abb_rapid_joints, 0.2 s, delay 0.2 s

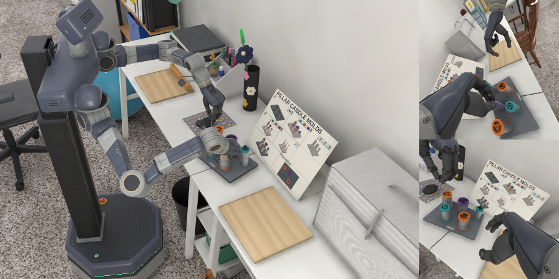R joints 55 65 -58 78 81 -81 -14, 554 -269 202, -13 22 -97, 87 50 0, 48, tips 15 15 124, 24 78 125, 7 79 126, -10 40 66, -22 40 59. L joints 17 83 -74 83 73 -69 13, 529 -54 243, -1 0 -100, -62 79 1, 4, tips 15 -36 124, 24 -56 125, 6 -54 126, -10 -43 56, -22 -42 51. Torso joints 522. Base. Camera 375 -1467 1323, 8 76 -65, 99 -11 -1
T_ROB_R: MoveAbsJ [55.2,64.7,-57.8,78.0,80.5,-81.2,-13.6], vmax, fine, tool0;
T_ROB_R: g_MoveTo 47.8;
T_ROB_R: Set_thumb [15.0,15.4,124.3];
T_ROB_R: Set_index [23.8,77.7,125.0];
T_ROB_R: Set_middle [6.8,78.8,125.5];
T_ROB_R: Set_ring [-9.7,40.4,65.6];
T_ROB_R: Set_little [-21.6,39.6,59.0];
T_ROB_L: MoveAbsJ [16.8,83.0,-73.6,83.1,72.9,-69.2,12.7], vmax, fine, tool0;
T_ROB_L: g_MoveTo 3.7;
T_ROB_L: Set_thumb [15.2,-36.3,124.1];
T_ROB_L: Set_index [23.9,-56.1,125.3];
T_ROB_L: Set_middle [5.8,-54.1,125.7];
T_ROB_L: Set_ring [-10.0,-43.3,55.9];
T_ROB_L: Set_little [-21.8,-41.9,50.8];
Set_torso [522.5];
Set_base [0.0,0.0,0.0];

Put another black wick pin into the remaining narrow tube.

T_ROB_R: g_MoveTo 47.6;
T_ROB_R: Set_thumb [14.9,15.7,124.2];
T_ROB_R: Set_index [23.7,77.4,125.0];
T_ROB_R: Set_ring [-9.8,40.5,65.2];
T_ROB_R: Set_little [-21.4,39.6,59.1];
T_ROB_L: MoveAbsJ [16.7,81.9,-74.0,82.9,72.4,-68.3,11.8], vmax, fine, tool0;
T_ROB_L: g_MoveTo 0.0;
T_ROB_L: Set_thumb [15.3,-46.3,121.0];
T_ROB_L: Set_index [22.5,-50.0,123.3];
T_ROB_L: Set_middle [5.7,-50.1,123.7];
T_ROB_L: Set_ring [-10.2,-43.6,55.7];
T_ROB_L: Set_little [-21.4,-41.9,50.7];
Set_base [0.0,-0.2,0.0];
